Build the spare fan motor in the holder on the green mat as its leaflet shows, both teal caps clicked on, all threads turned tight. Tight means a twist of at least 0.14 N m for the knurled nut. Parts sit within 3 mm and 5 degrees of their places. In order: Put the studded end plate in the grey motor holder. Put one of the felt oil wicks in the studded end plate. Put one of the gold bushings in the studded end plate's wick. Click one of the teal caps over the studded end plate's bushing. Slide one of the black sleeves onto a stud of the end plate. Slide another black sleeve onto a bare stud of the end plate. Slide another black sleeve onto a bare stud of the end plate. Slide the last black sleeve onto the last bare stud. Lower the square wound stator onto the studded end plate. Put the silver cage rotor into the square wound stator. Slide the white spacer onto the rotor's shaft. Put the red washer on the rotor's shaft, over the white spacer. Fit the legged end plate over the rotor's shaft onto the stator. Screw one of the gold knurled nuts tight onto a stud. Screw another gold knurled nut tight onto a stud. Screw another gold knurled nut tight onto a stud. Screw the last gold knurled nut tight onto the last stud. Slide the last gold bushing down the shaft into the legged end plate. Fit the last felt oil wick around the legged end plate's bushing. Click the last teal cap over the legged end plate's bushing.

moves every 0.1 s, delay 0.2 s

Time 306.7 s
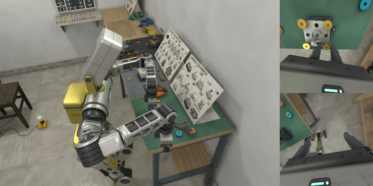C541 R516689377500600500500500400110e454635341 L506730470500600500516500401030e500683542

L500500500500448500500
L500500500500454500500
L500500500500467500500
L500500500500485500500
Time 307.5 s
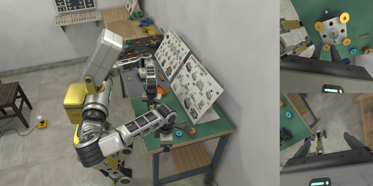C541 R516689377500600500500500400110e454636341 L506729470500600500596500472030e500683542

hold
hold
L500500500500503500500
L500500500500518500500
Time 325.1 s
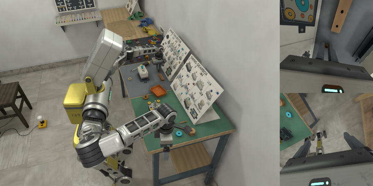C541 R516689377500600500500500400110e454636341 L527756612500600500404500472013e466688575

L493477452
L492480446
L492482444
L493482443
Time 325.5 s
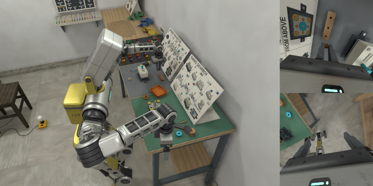C541 R516689377500600500500500400110e454636341 L525745598500600501404500472013e456683580

L493482443
L492482443
L492482443
L493482443e513496497
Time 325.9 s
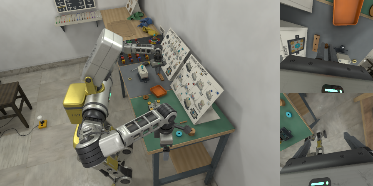C541 R516689377500600500500500400110e454636341 L523737573500600501404500472013e451681582

L493482443e519495495
L493482443e522497492
L493482443e526497490
L493482444e529494486
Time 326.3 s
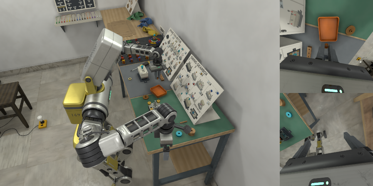C541 R516689377500600500500500400110e454636341 L520729548500600501404500472013e456680580

L492482444
L492482444
L493482444
L493482444
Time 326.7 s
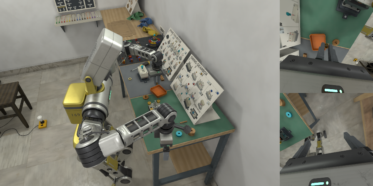C541 R516689377500600500500500400110e454635341 L517722526500600501404500472013e469678575

L492482444e536487466
L492483445e533484463
L493485450
L495488458
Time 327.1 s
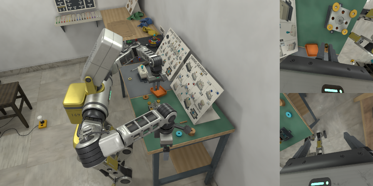C541 R516689377500600500500500400110e454636341 L514712498500600501404500472013e486673562

L497497474
L499506490
L500507499
hold
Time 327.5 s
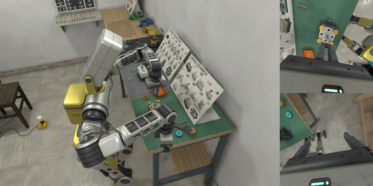C541 R516689377500600500500500400110e454636341 L512708480500600501404500472013e496669548

hold
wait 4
L499500501
hold
L500500500
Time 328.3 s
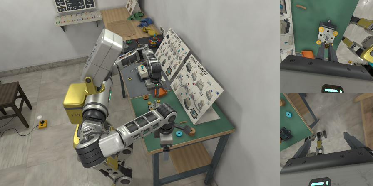C541 R516689377500600500500500400110e454636341 L512710480500600500404500472013e496670548

hold
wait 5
L500505499
L500509499
L500511499
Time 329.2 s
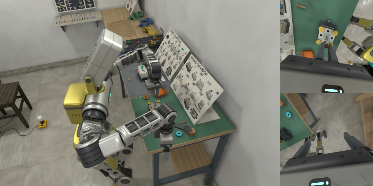C541 R516689377500600500500500400110e454636341 L512710480500600500404500472013e496670548

L500511499
L500509499
L500507500
L500506500
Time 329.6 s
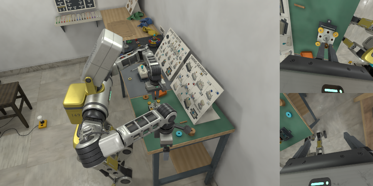C541 R516689377500600500500500400110e454636341 L512714479500600500404500472013e496672548

L500505500
hold
hold
L500500500
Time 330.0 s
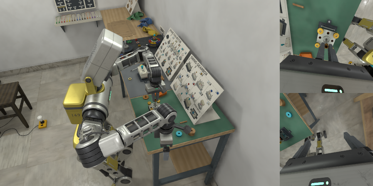C541 R516689377500600500500500400110e454636341 L512717479500600500404500472013e496673549

hold
L500502500
L500509500
L500518500
L500524500
L500524500
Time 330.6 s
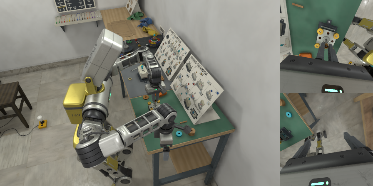C541 R516689377500600500500500400110e454636341 L512719479500600500404500472013e496674549

L499519500
L500511500
L500505500
hold
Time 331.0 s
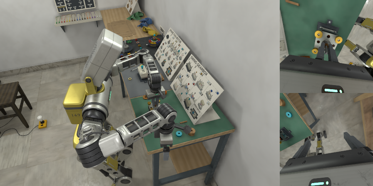C541 R516689377500600500500500400110e454636341 L512728479500600500404500472013e496679549

hold
L500500500500500500510
L500500500500500500507
hold
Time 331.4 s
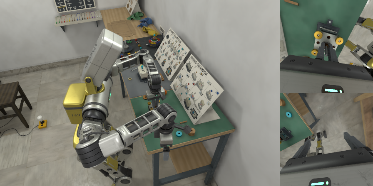C541 R516689377500600500500500400110e454636341 L512730479500600500404500472013e496680549

hold
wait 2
L500490500500500500518
L499480503
L493476515
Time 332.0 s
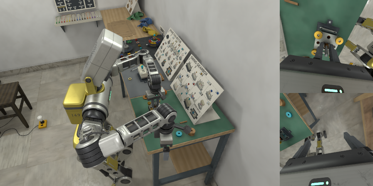C541 R516689377500600500500500400110e454636341 L512730479500600500404500472020e496680549

L487479530
L483492543e469496540
L480506550e459502545
L479512553
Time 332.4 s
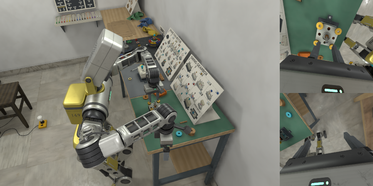C541 R516689377500600500500500400110e454636341 L509720486500600500404500472038e492676555

L479513553
L479513553
L479512553
L478512552
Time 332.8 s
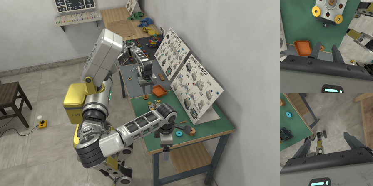C541 R516689377500600500500500400110e454636341 L501724506500600500404500472038e470678574

L478513552
L479513553
L479512553
L479512553e441497494
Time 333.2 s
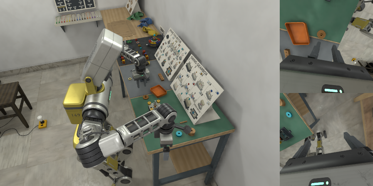C541 R516689377500600500500500400110e454636341 L489730532500600500404500472038e439679584

L479512553
L479512553
L478513553
L479512552e471499488
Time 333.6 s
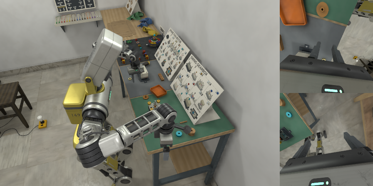C541 R516689377500600500500500400110e454636341 L480735555500600500404500471038e412677581

L479512551
L482512546
L485512537
L492511521
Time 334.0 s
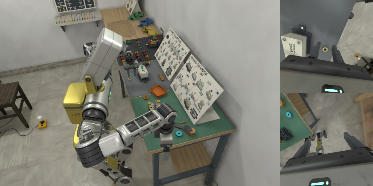C541 R516689377500600500500500400110e454635341 L469741578500600500404500472038e398676575

L497510507
L500505501
hold
hold
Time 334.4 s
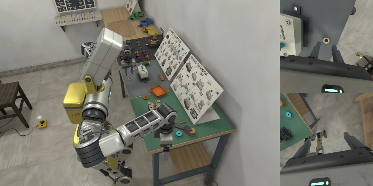C541 R516689377500600500500500400110e454635341 L465746588500600500404500472038e396675574

hold
L500509500e503504501
L500518500e504505502
L500521500e506503503
L501520500e505501503
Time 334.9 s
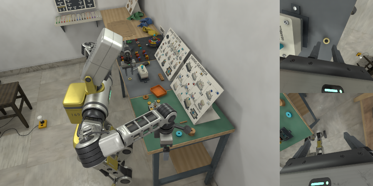C541 R516689377500600500500500400110e454636341 L465748588500600500404500472038e396675574

L500516500
L500510500
hold
L500501500
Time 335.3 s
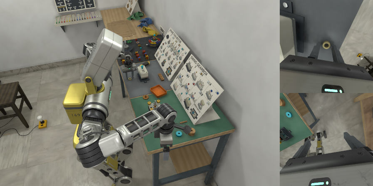C541 R516689377500600500500500400110e454636341 L465756588500600500404500472038e399676575

hold
hold
L500500500499500500497
hold
L500500500500500500497
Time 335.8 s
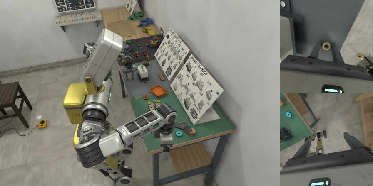C541 R516689377500600500500500400110e454636341 L465758588500600500404500472037e399676575

hold
L500500499500500500497
hold
L500500500500500500497
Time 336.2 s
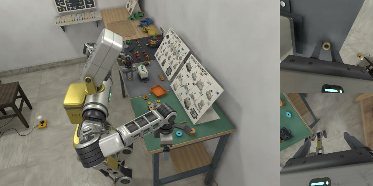C541 R516689377500600500500500400110e454636341 L465758588500600500404500472029e399676575

hold
L500500500500500500497
hold
hold
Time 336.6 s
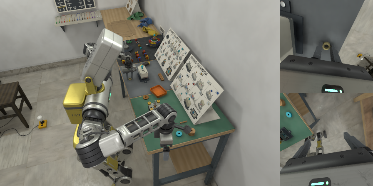C541 R516689377500600500500500400110e454636341 L465758588500600500404500472024e399676575

hold
L500500500500500500497
L500500500500500500496
L500500500500500500508
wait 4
L504495490
L509490478
L514485465e507501503
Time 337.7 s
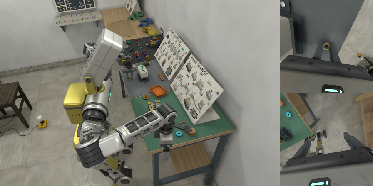C541 R516689377500600500500500400110e454636341 L465758588500600500404500472023e399676575

L519480455e510505505
L521477450
L521477448
L521477447
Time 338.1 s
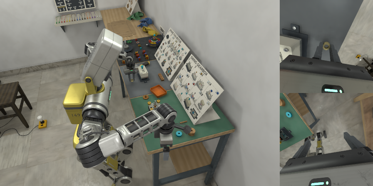C541 R516689377500600500500500400110e454636341 L471751574500600500404500472023e402677577

L522477446
L522476446
L522476447
L522477447
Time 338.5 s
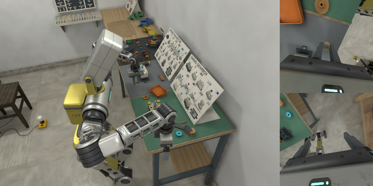C541 R516689377500600500500500400110e454636341 L480742553500600500404500472023e417678582

L522477447e570498493
Re500497500 L521477447e571492485
L521477447e569489477
L522476447e566487469
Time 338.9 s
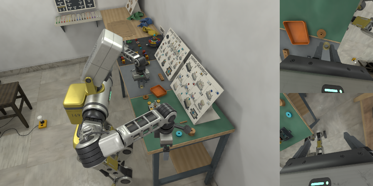C541 R516689377500600500500500400110e454636341 L492730527500600500404500472023e446679583

L522476446
L522477446
L522477447
L519479452
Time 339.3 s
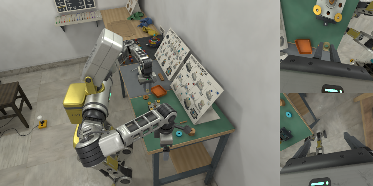C541 R516689377500600500500500400110e454635341 L502719504500600500404500471023e476674570

L516484459
L510495475
L504505491
L501506499
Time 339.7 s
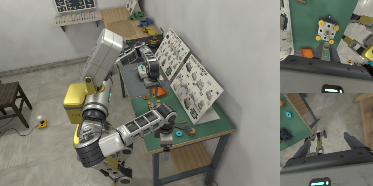C541 R516689377500600500500500400110e454635341 L511710483499600500404499471023e494668552

hold
hold
hold
hold
hold
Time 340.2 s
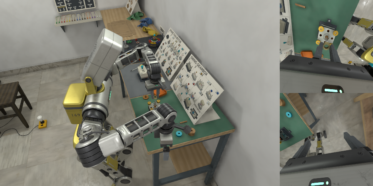C541 R516689377500600500500500400110e454635341 L512712480500600499404500472023e495668550

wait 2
L500509498
L501517496
L501524497
L500527499e500509502
L500523500
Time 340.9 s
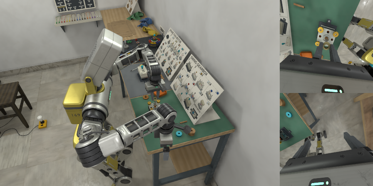C541 R516689377500600500500500400110e454635341 L512715479500600500404500471023e496670549

L500515500
L500508500
hold
hold
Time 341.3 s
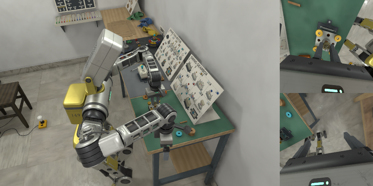C541 R516689377500600500500500400110e454636341 L512725479500600500404500472023e496674550

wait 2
L500502500
L500505500
L500506500
L500505500
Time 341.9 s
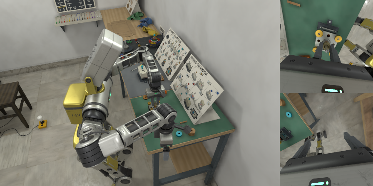C541 R516689377500600500500500400110e454636341 L512726479500600499404500472023e496674550

hold
hold
hold
L501500500
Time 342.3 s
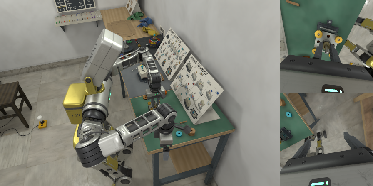C541 R516689377500600500500500400110e454636341 L512728479500600499404500472023e496675550

L501499500
L500500500
L500502500
L500503500
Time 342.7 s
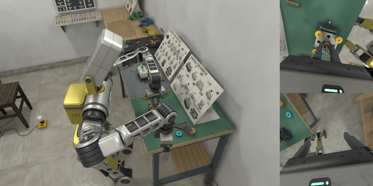C541 R516689377500600500500500400110e454636341 L512727479500600499404500472023e496675550

hold
hold
L500500501
L500498501
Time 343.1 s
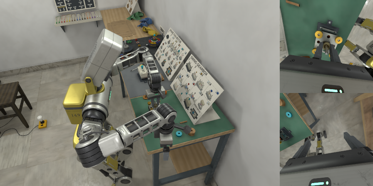C541 R516689377500600500500500400110e454636341 L512728479500600499404500472023e496675550

L500500500
L500502500
L500503500
hold
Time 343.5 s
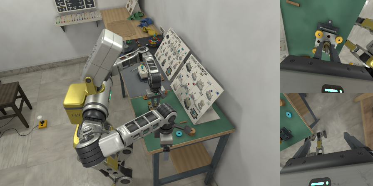C541 R516689377500600500500500400110e454636341 L512727479500600499404500472023e496675550

hold
hold
L500501500
L500502500
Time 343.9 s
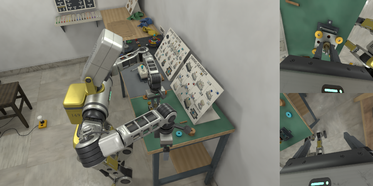C541 R516689377500600500500500400110e454636341 L512728479500600499404500472023e496676550

L500503500
L500504500
L500504500
hold
hold
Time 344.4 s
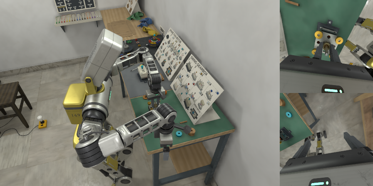C541 R516689377500600500500500400110e454636341 L512729479500600499404500472023e496676550

hold
L500499500
L501498499
L501499499
L500502499
hold
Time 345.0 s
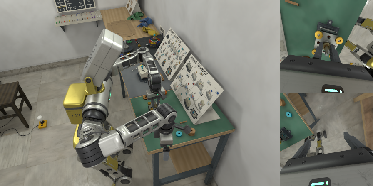C541 R516689377500600500500500400110e454636341 L512729479500600500404500472023e496676550

L500502500
hold
hold
hold
hold
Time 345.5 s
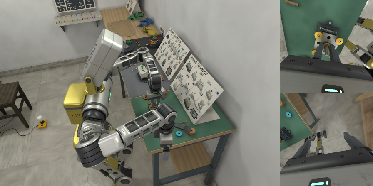C541 R516689377500600500500500400110e454636341 L512729479500600500404500472023e496676549

L500502500
hold
hold
L500500500
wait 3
L500500500500500500510
L500500500500500500509
hold
hold
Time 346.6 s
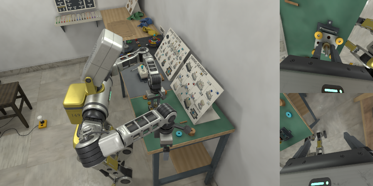C541 R516689377500600500500500400110e454636341 L512729479500600500404500472033e496676549

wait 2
L501491500500500500518
L503483497
L511482487
L521488477
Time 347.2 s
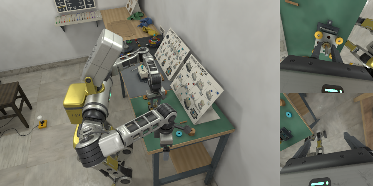C541 R516689377500600500500500400110e454636341 L512729479500600500404500472033e496676549

L529503469
L533518464
L534526463
L534527463
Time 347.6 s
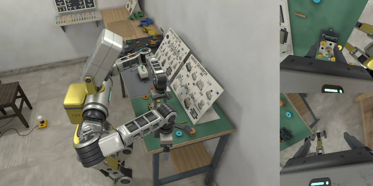C541 R516689377500600500500500400110e454636341 L521724470500600500404499472050e501674539

L534526463500500499500
L533526463
L529525468
L524522474
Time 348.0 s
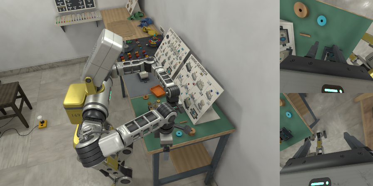C541 R516689377500600500500500400110e454636341 L536735454499600500404499471050e507679520

L514517486
L505512495
L501507500500500499500
hold
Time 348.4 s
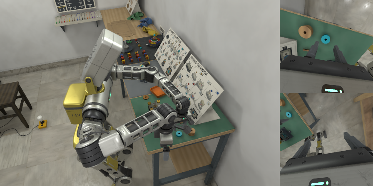C541 R516689377500600500500500400110e454636341 L546744443499600500404499472050e508684503

hold
L501510501
L502520501
L501524501
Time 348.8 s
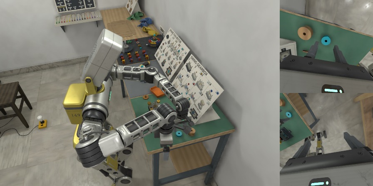C541 R516689377500600500500500400110e454636341 L547746443500600500404500472050e508685503

L500522501
L500517500
L500511500
L500505500
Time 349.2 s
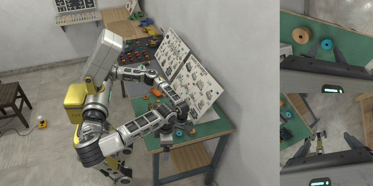C541 R516689377500600500500500400110e454636341 L547755443500600500404500472050e507690502

hold
L500500500
hold
L500500500500500500460
L500500500500500500460
